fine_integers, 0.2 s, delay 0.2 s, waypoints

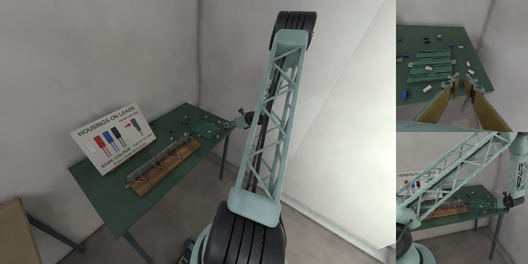R 491 -762 64, 72 -19 -67, -27 -96 -1, 19. Camera 35 145 820, 49 -58 -65, -76 -64 0
49075,-76151,6357,27532,-3790,12346,1907

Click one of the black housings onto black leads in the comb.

49071,-76392,5388,27113,-3895,12685,1907
